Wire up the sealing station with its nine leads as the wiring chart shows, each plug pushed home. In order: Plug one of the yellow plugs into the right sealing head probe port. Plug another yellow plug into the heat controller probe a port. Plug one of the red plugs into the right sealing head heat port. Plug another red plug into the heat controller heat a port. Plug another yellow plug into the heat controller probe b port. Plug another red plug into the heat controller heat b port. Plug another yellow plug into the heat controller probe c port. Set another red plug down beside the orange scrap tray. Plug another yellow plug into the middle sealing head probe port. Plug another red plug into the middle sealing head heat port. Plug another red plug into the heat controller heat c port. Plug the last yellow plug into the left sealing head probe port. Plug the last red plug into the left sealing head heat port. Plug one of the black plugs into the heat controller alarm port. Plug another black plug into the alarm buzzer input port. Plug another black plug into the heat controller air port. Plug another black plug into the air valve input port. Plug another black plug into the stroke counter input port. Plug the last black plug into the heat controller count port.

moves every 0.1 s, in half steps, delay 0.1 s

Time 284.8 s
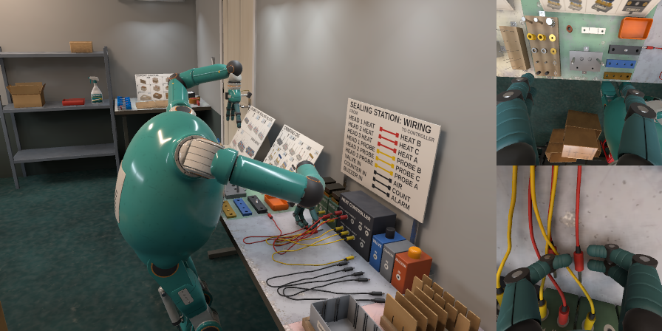C520 R556683576508599487449515585020t500481629i512518631m488518631e544615508 L483601673500600500531500405126t500575645i512426647m488426647e416562698

Ri500501500
hold
hold
Rt500498502i500501500
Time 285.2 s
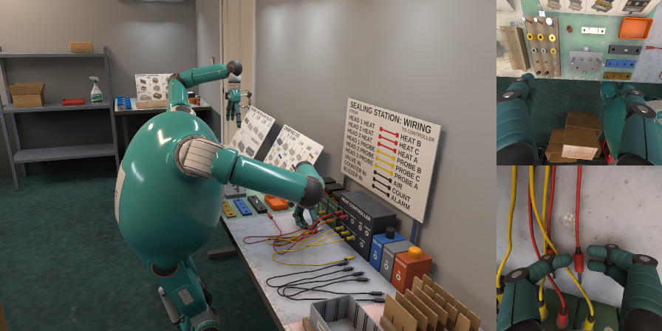C520 R556683576509599486449517584020t500481629i512518631m488518630e544615509 L483601673500600500531500405126t500575645i512426647m488426647e416562698

hold
hold
Ri500501500
R502502500
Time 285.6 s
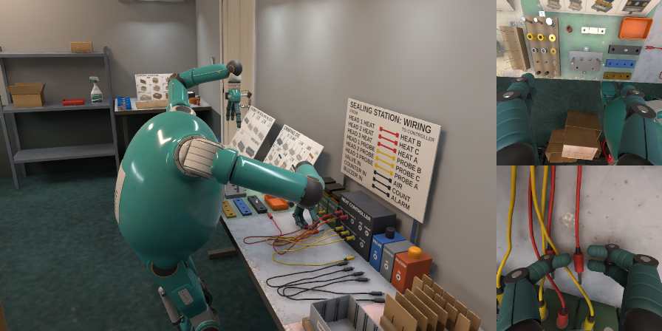C520 R556683576509599486449517584021t500480630i512518630m488518630e544615509 L483601673500600500531500405126t500575645i512426647m488426647e416562698

R504502501
R506502501t500505500i500496500m500496500
Rm500495500
Rt500505499i500495500
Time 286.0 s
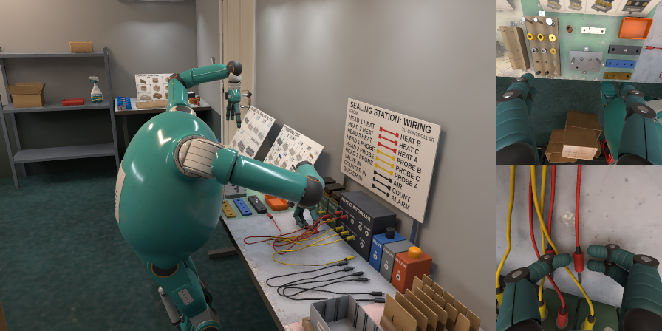C520 R557683577509599486449517584020t500481630i512518630m488517630e544615509 L483600673500600500531500405126t500575645i512426647m488426647e416562698

Rt500504499i500495500m500495500
Ri500495500m500495500
Rt500498500i500495500m500498500
Rt500500499i500499500
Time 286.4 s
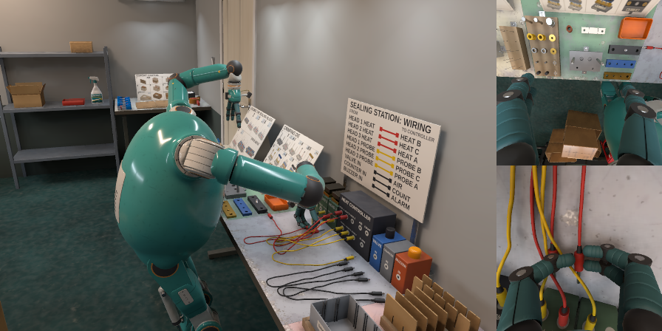C520 R557684576509599486449517585009t500486629i512512630m488512631e544615509 L483600673500600500531500405126t500575645i512426647m488426647e416562698

Rt500508495i500494496m500493496
Rt500515491i500490493m500488493
Rt500517489i500486492m500486492
R498498502t500517489
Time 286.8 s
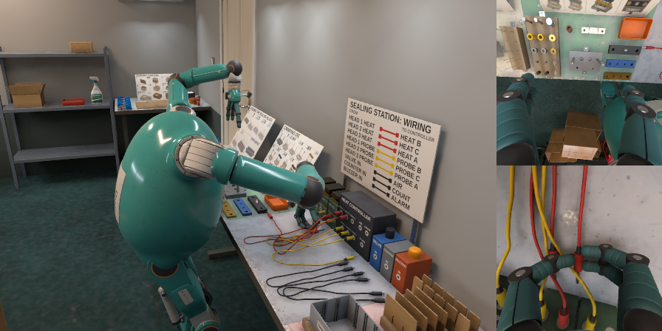C520 R557684576509599486449516585007t500486628i512511630m488510630e544615509 L483600673500600500531500405126t500575645i512426647m488426647e416562698

R497492505m500486492
R492486514t500517489i500486491
R485488529m500485492
R478494545
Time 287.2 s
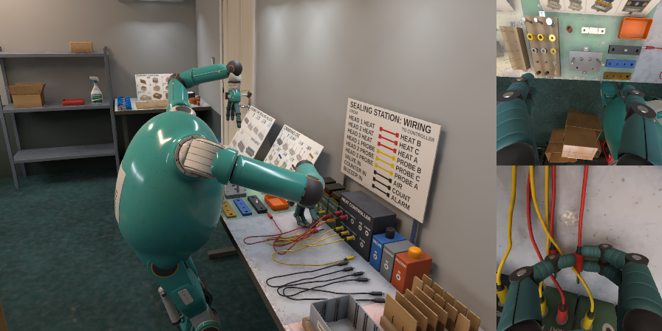C520 R556682578509599486449516585006t500487629i512510631m488511630e544615510 L483600673500600500531500405126t500575645i512426647m488426647e416562698

R471496556
R476488557498506498500
R492466548497518494500
R513456536499528492500
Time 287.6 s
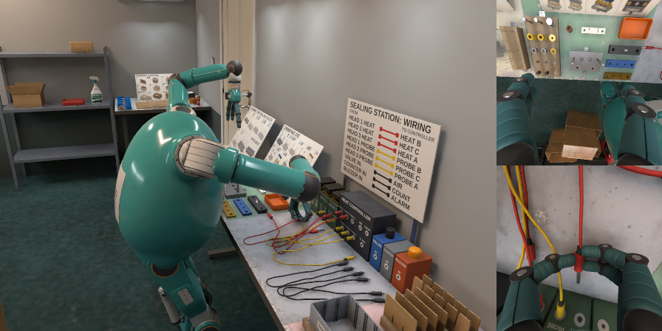C520 R551680588509599486451517585006t500488629i512511631m488511630e543615521 L483600673500600500531500405126t500575645i512426647m488426647e416562698

R533468525499526494500
R539488515497518496500
R534498508
R521500506
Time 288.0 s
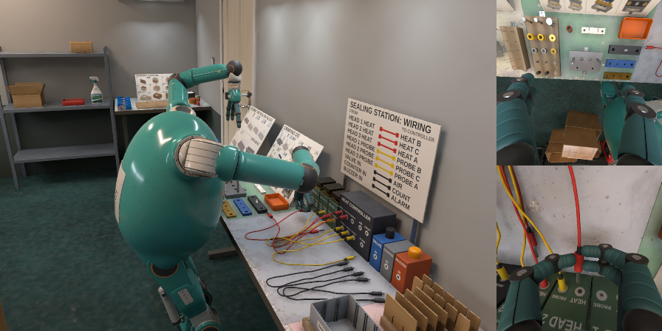C520 R556674594510598482467520592006t500488629i512511631m488511630e543612529 L483600673500600500531500405126t500575645i512426647m488426647e416562698

hold
hold
hold
R502500500
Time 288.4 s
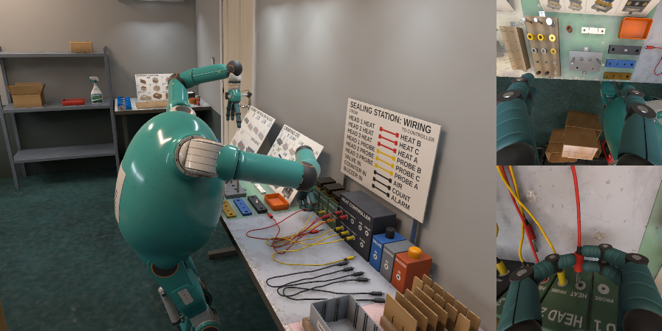C520 R559674595511598482467521592006t500488629i512511631m488511630e543611530 L483600673500600500531500405126t500575645i512426647m488426647e416562698

R504502501500498500500
R507502503500494500500
R507500503500490500500
R507500503502492500500
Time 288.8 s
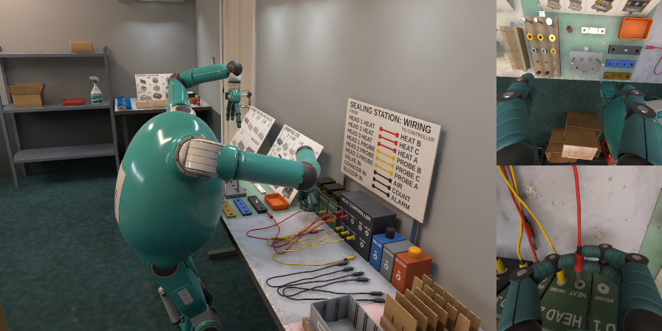C520 R560674595511598482465521591006t500488629i512511631m488511630e543611530 L483600673500600500531500405126t500575645i512426647m488426647e416562698

R509500503502496500500
R511500502500498500500
R511500502
R511500502
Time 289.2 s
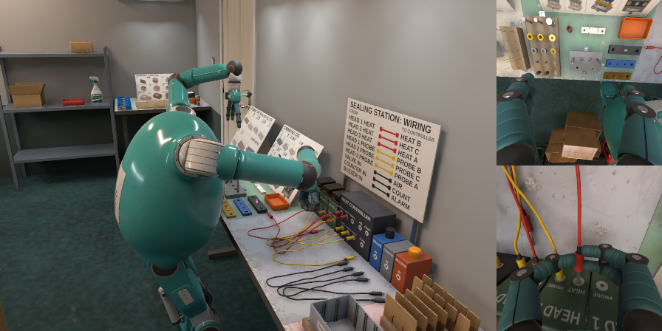C520 R562674596512598483462520590006t500488629i512511631m488511630e543611531 L483600673500600500531500405126t500575645i512426647m488426647e416562698

R511498502
R511498504
R511500504
R513500504
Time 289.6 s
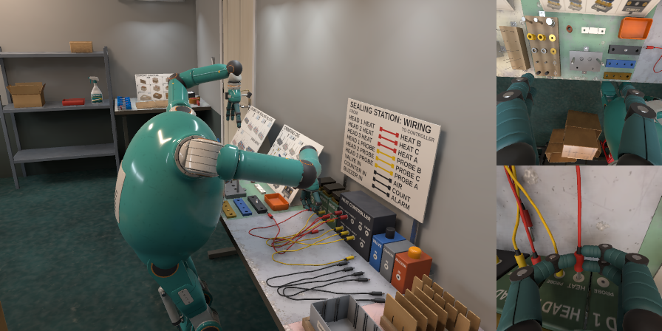C520 R564674596512598483462521590006t500488629i512511631m488511631e543610532 L483600673500600500531500405126t500575645i512426647m488426647e416562698

R515498503
R513498504
R513498504
R515498503
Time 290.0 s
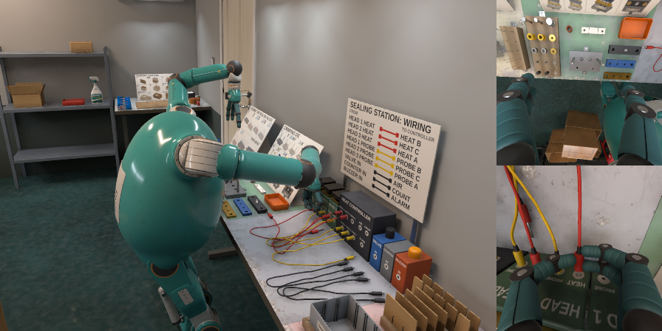C520 R565674597511598482461521590006t500488629i512511631m488511631e542610533 L483600673500600500531500405126t500575645i512426647m488426647e416562698

R519498505
R521498506
R523496506
R519496505
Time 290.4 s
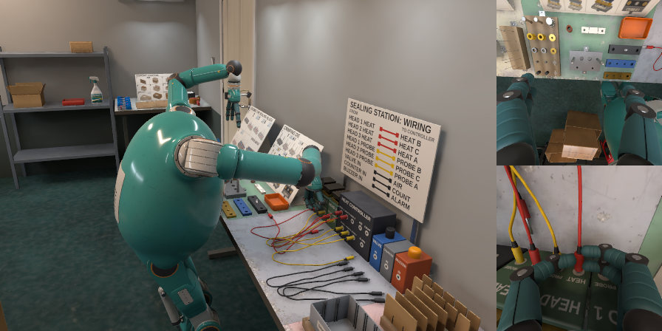C520 R567674598511598482461521590006t500488629i512511631m488511631e542610534 L483600672500600500531500405126t500575645i512426647m488426647e416562698

R519494505
R519494505
R523492506
R526492508
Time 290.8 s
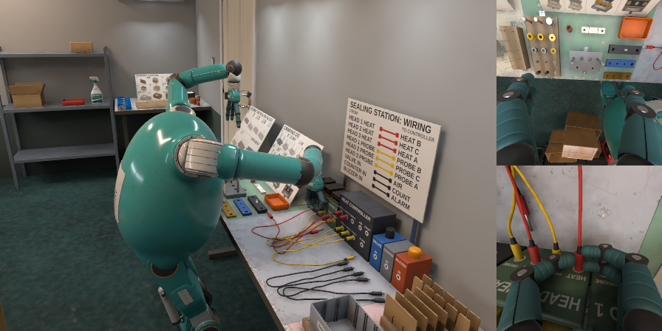C520 R568674598511598482461521590006t500488629i512511631m488511631e542610536 L483600672500600500531500405126t500575645i512426647m488426647e416562698

hold
hold
R513496502
R502500500500502500500t500513491i500488493m500488493
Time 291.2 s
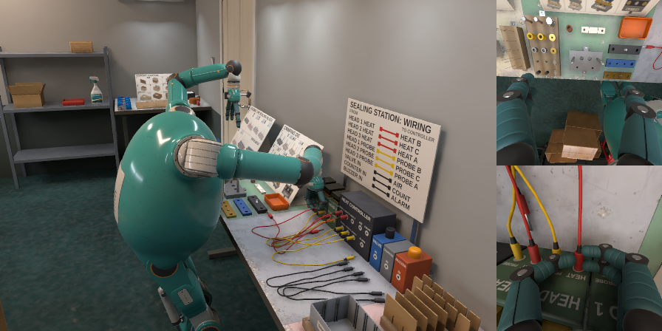C520 R568674598511598482461521590006t500488629i512511631m488511631e541610536 L483600672500600500531500405126t500575645i512426647m488426647e416562698

R500500500t500505497i500496498m500496498
Rt500499500i500501500m500501500
Rt500498500i500502500m500502500
Rt500496500i500504500m500503500
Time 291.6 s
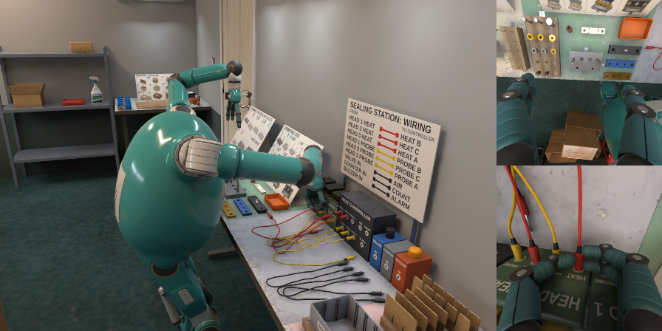C520 R568674598511598482462521590008t500487629i512512631m488512631e542610535 L483600673500600500531500405126t500575645i512426647m488426647e416562698

Rt500496500i500504500m500504500
Rt500494500i500507500m500506500
Rt500496500i500505499
Rt500498500i500503499
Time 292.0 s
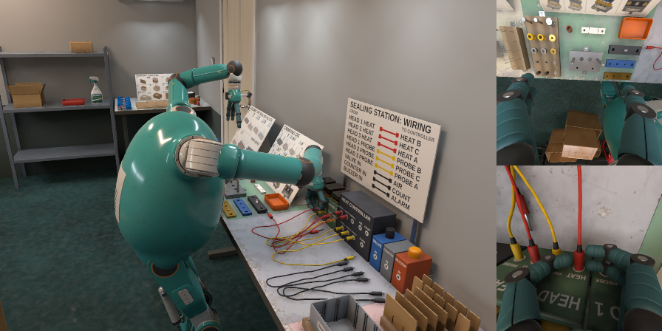C520 R568674598511598482462521590019t500481629i512517631m488517631e542610536 L483601673500600500531500405126t500575645i512426647m488426647e416562698

hold
hold
R498492498
R495482497
R491466494e510478488
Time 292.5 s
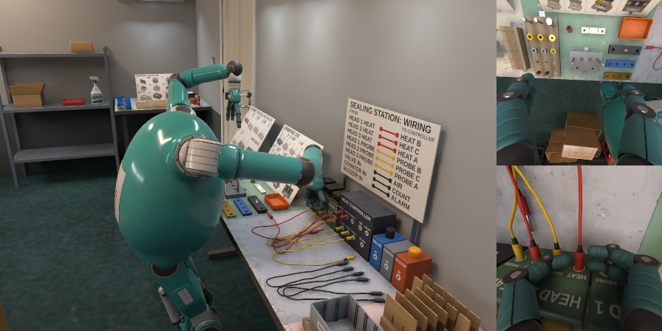C520 R568673598511598482462521590022t500480629i512519630m488519631e542610535 L483601673500600500531500405126t500575645i512426647m488426647e416562698

R481458487500502500500t500506500i500496500m500495499
R467468463500504502500i500495500
R458486438498506502500t500505500i500495500m500495500
R469500416498508502500t500503500i500495500m500495500
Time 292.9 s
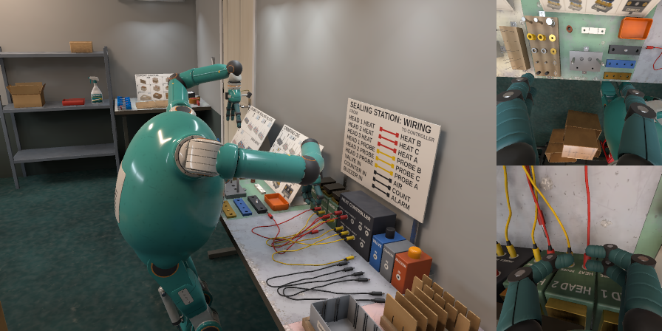C520 R563666592510598482463520591013t500485629i512515630m488515630e544606529 L483601673500600500531500405126t500575645i512426647m488426647e416562698

R484502413498508502500t500502500i500495500m500496500
R496504421498506502500t500503500m500497500
R499504439498504502500t500503498i500497499m500497499
R500502457t500502500i500499500m500499500
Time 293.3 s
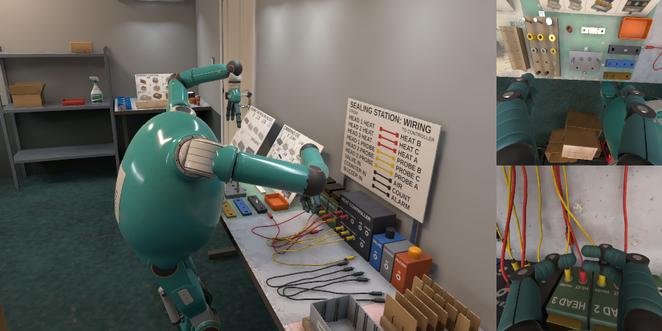C520 R560667575509598481468520592005t500488629i512510630m488511631e546608512 L483600672500600500531500405126t500575645i512426647m488426647e416562698

R501502473500502502500t500503498i500497498m500497498
R502500487t500500501i500500501m500500501
Ri500501501m500501501
Rm500501501
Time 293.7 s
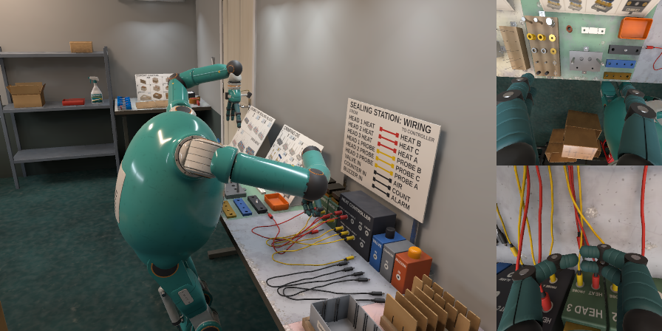C520 R560667570507598481469520593002t500490629i512509630m488509630e546608505 L483600673500600500531500405126t500575645i512426647m488426647e416562698

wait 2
R500508498
R501516492
R505526481498498500500
R509532472498496500500
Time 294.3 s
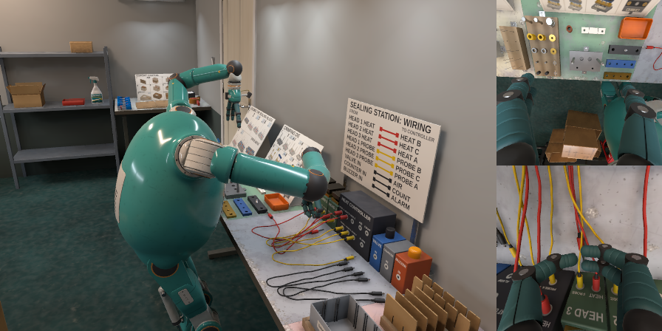C520 R560669569507598481468520593003t500489629i512510631m488510631e546609505 L483601673500600500531500405126t500575645i512426647m488426647e416562698

R513526461500496500500
R516516452500496498500
R515518457500496498500
R512528467500496500500
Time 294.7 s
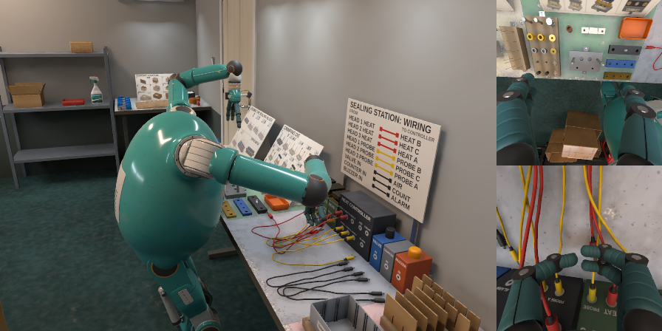C520 R563674562508598481466521592003t500489629i512510631m488510631e545610498 L483601673500600500531500405126t500575645i512426647m488426647e416562698

R507528481
R503522493t500495500i500504500m500504500
R499512504t500489500i500509500m500509500
R495504515t500488500i500508500
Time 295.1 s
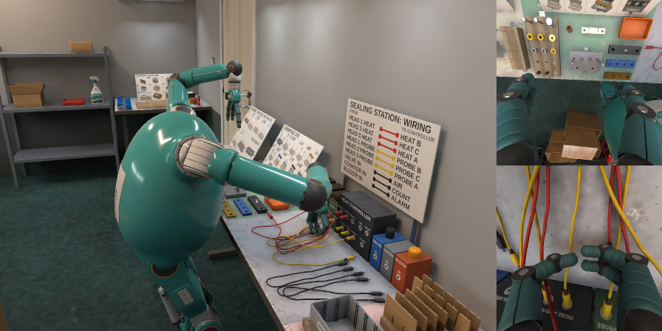C520 R565679557509598481464521591005t500488629i512511631m488510631e544612495 L483601673500600500531500405126t500575645i512426647m488426647e416562698

R492500524t500491500m500507500
R491500528t500494500m500505500
R491500528t500497500
R489500528500498500500t500499500
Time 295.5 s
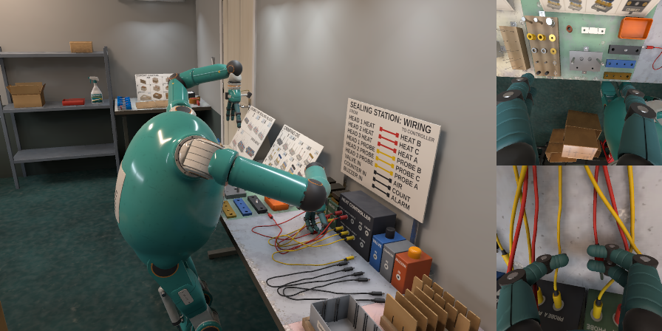C520 R563679561509598481464521591025t500476629i512518631m488518630e544613498 L483600673500600500531500405126t500575645i512426647m488426647e416562698

R490500526t500501500
R492500522t500502499i500499499
R496504511509500503500t500506499i500497499m500498500
R498510502518498507500t500509497i500494497m500495498e495502472
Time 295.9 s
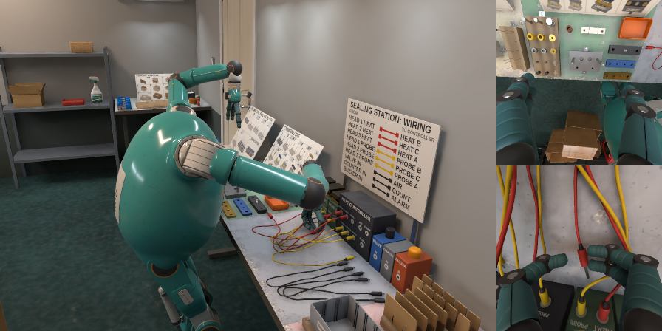C520 R561679567509598481464521591026t500476629i512518631m488519630e544614503 L483600673500600500531500405126t500575645i512426647m488426647e416562698

R500516498524496510500t500511496i500493497m500494497
R502518498526496511500t500507498m500496498
R501516496524496510500t500502500i500498500m500498500
R502512498520496509500t500499502i500500501m500500501
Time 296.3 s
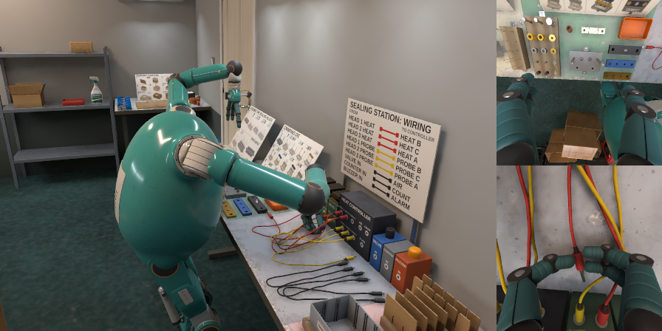C520 R561682567502600497461504592009t500487626i512512628m488513627e542616495 L483600673500600500531500405126t500575645i512426647m488426647e416562698

R502512498511498506500t500495505i500503503m500503503
R502510500505500503500
R500510500m500502502
hold
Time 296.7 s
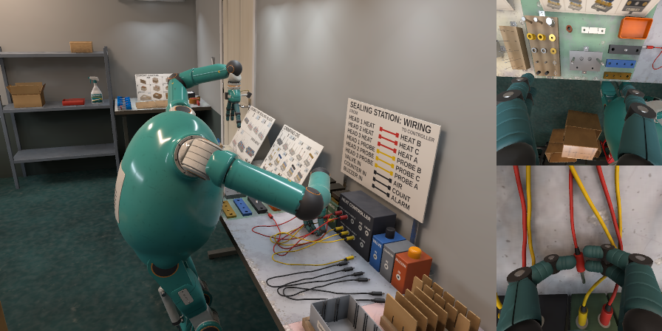C520 R561683567498600506459494591011t500487624i512513630m488515630e541617491 L483600672500600500531500405126t500575645i512426647m488426647e416562698

Rt500500501i500499500m500499500
hold
hold
Rt500499500i500502500m500502500
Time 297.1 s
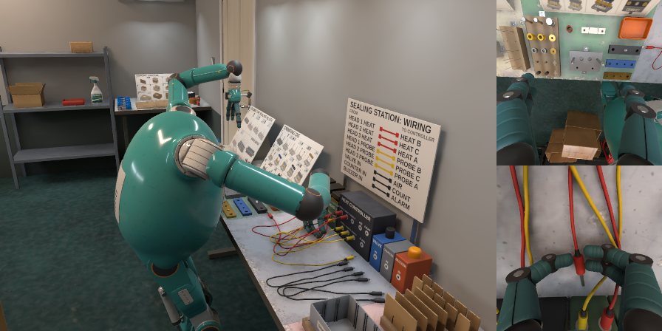C520 R561684567498600506460493591013t500483629i512513630m488514630e541618491 L483600673500600500531500405126t500575645i512426647m488426647e416562698

Rt500497500i500505500m500505500
Rt500496500i500506500m500506500
Rt500496500i500505500
Rt500497500m500504501
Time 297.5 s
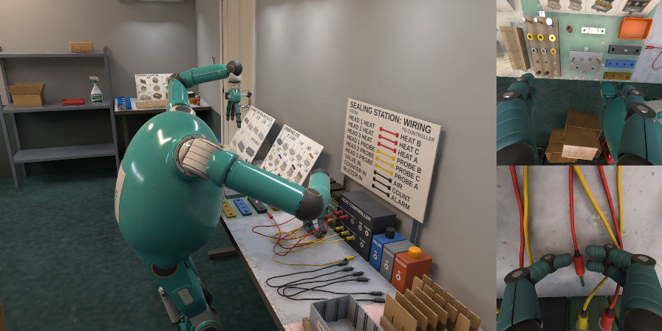C520 R561684567498600506460493591019t500481629i512517630m488517630e541617491 L483600673500600500531500405126t500575645i512426647m488426647e416562698

Rt500498500m500504501
hold
hold
Rm500502501
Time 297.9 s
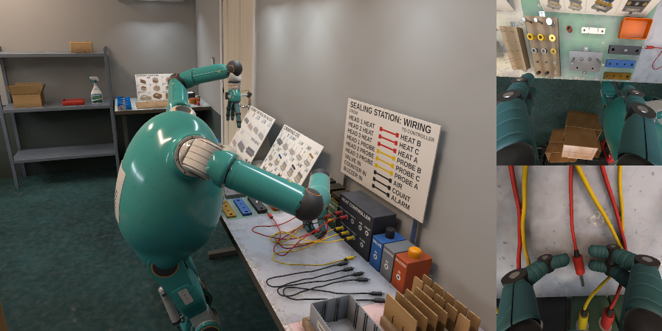C520 R561684567498600506460493591025t500478629i512520630m488520630e541617491 L483600673500600500531500405126t500575645i512426647m488426647e416562698

hold
hold
R506502501
R512504500t500504500i500496500m500497500
Rt500505500i500495500m500495500
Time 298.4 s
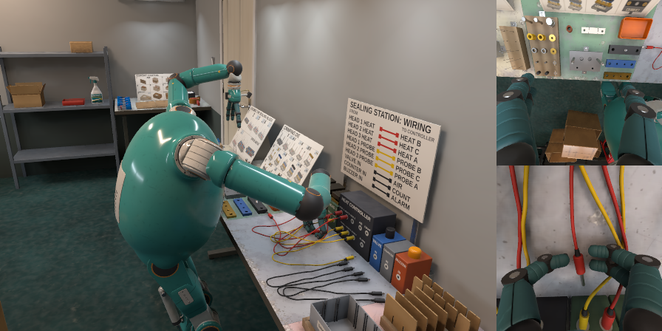C520 R562684567498600506460493591025t500478629i512520630m488521631e541617491 L483600673500600500531500405126t500575645i512426647m488426647e416562698

Rm500495500
Rt500503501i500495500m500495500
Ri500495500m500495500
Rt500502500i500495500m500494499
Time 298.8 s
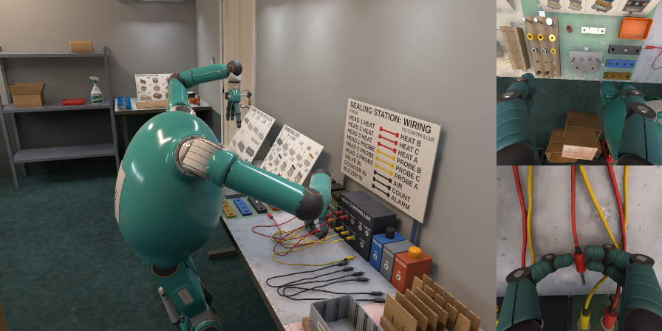C520 R562684567498600506459494591014t500483629i512514630m488516631e541617491 L483600673500600500531500405126t500575645i512426647m488426647e416562698

Rt500503500i500495500m500494499
Rt500499500i500495500m500499499
Rt500506497i500495497m500495497
Rt500513493i500490494m500489494
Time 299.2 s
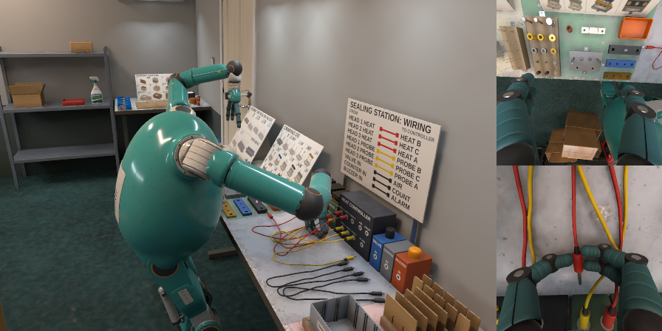C520 R562684567498600506459494591010t500483629i512510631m488512631e541617491 L483600673500600500531500405126t500575645i512426647m488426647e416562698

R502502500t500518489i500486491m500485492
R500494498t500515491i500488493m500487493
R497486494500502500500t500516490i500487492m500486492
R491480483t500515491i500487493m500487493
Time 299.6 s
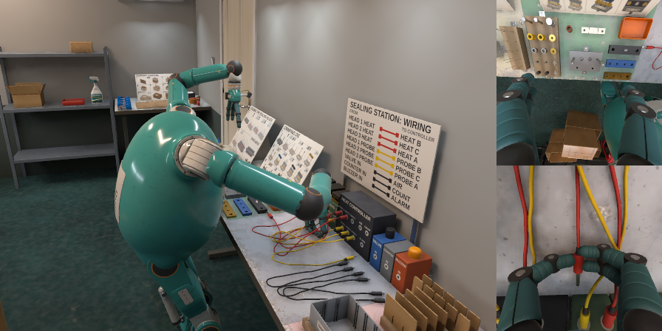C520 R562683567498600506460494591006t500486628i512508630m488510630e541617491 L483600673500600500531500405126t500575645i512426647m488426647e416562698

R485476472t500512493i500490495m500489495
R485460474
R491442485
R497432496
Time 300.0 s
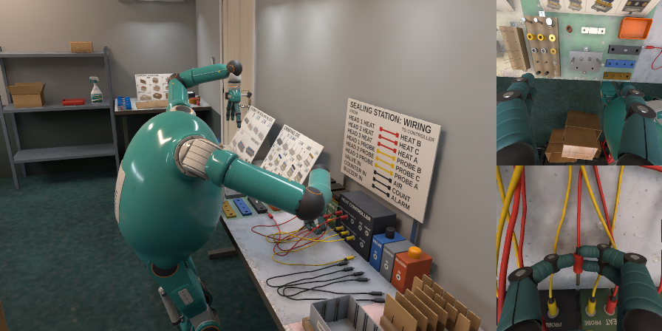C520 R560676562499600506460494592006t500486629i512509630m488510630e540614486 L483600672500600500531500405126t500575645i512426647m488426647e416562698

R498430500
R500430502
R502432500
R506438489502502502500t500514491i500488493m500487493
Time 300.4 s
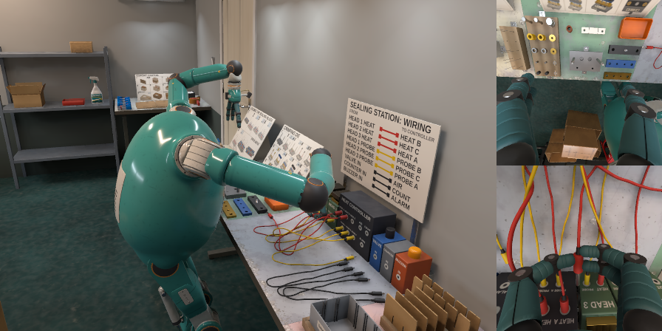C520 R560661562498600506460494592006t500486629i512509630m488510630e542607484 L483600673500600500531500405126t500575645i512426647m488426647e416562698

R514450475506504501500t500516490i500487492m500486492
R525472457509504503500t500515491
R533492445511504502500t500512493i500489494m500489494
R536498441510506500500
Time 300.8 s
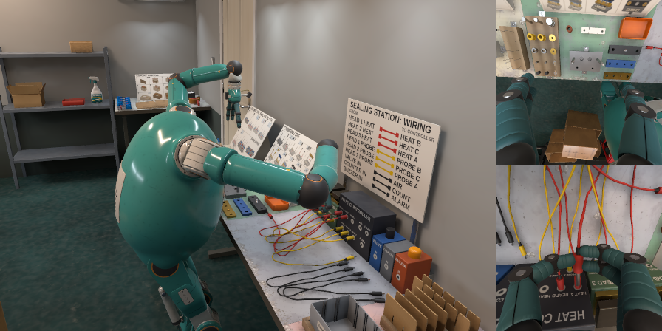C520 R564653555498599511463489592006t500487629i512508630m488510630e541602479 L483601673500600500531500405126t500575645i512426647m488426647e416562698

R536502441508506501500e477486449
R535512447508506501500t500513493
R533524455508504501500
R530532476506504501500
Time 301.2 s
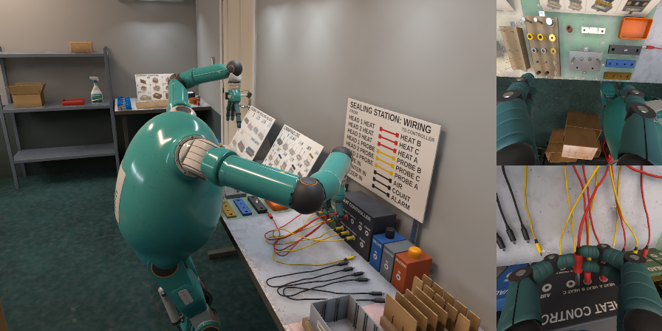C520 R572654544498598518467482593006t500486629i512508631m488510630e536600468 L483601673500600500531500405126t500575645i512426647m488426647e416562698

R526534497504502501500
R519524507502502500500
R516508507
R509500504
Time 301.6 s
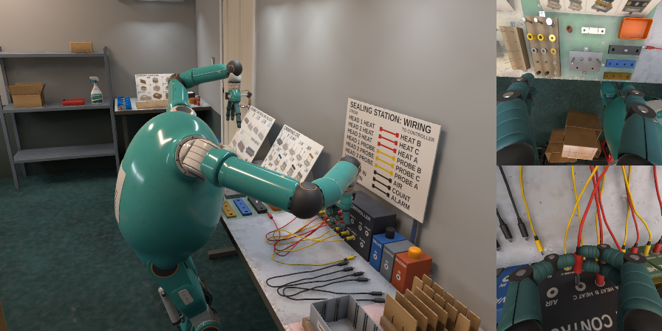C520 R577660542497598521469480593006t500486629i512509631m488510630e535603468 L483600673500600500531500405126t500575645i512426647m488426647e416562698

hold
hold
R500500500500498502500
R504500501501488506500
R507502503500482510500
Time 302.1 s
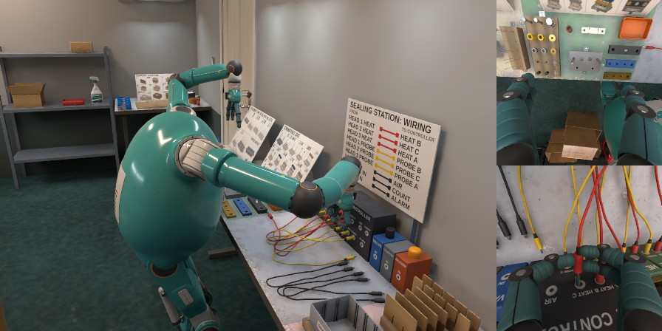C520 R577660543497598520468480593006t500486629i512509631m488510630e535603469 L483600673500600500531500405126t500575645i512426647m488426647e416562698

R509502504499486506500
R511502504498494502500
R511500502
R511498502
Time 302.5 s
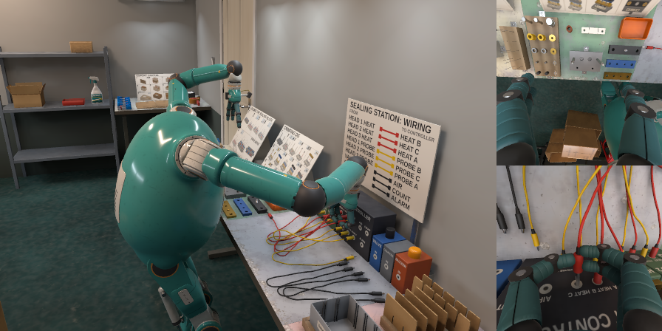C520 R579660544491598519460479589006t500486629i512509631m488510630e538604472 L483601673500600500531500405126t500575645i512426647m488426647e416562698

R511498504
R511498504
R511498504
R511498504t500514491i500488493m500488493
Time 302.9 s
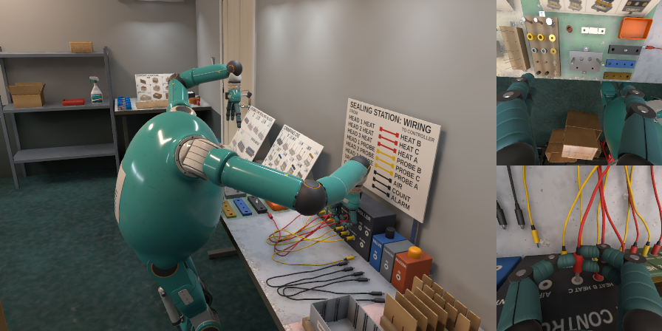C520 R581660544490598519461479589006t500486629i512509631m488510631e538604474 L483600673500600500531500405126t500575645i512426647m488426647e416562698

R513498504t500516490i500487492m500486492
R515498505t500517488i500485491m500485491
R517498505t500518488m500484491
R517498505i500484490
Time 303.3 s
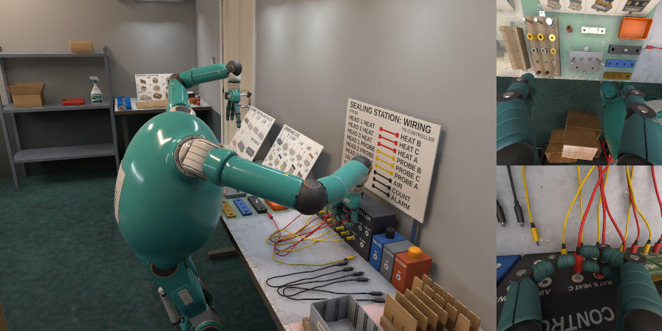C520 R582661545490598519461479589005t500487629i512509631m488510631e539605476 L483600672500600500531500405126t500575645i512426647m488426647e416562698

R517496505
R519496507
R521496506
R526494508
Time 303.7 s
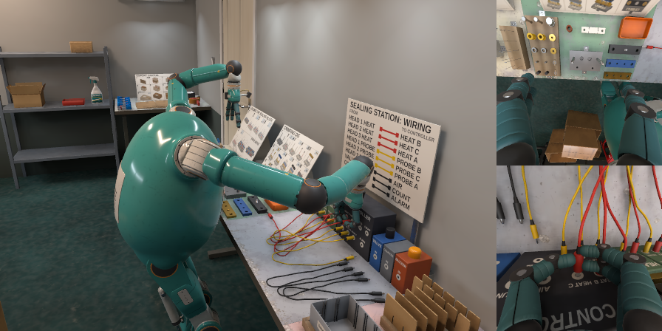C520 R583661545490598519460479589005t500487629i512509631m488510631e540605477 L483600672500600500531500405126t500575645i512426647m488426647e416562698

R526494508
R524492508
R522492508
R522492508502502498500
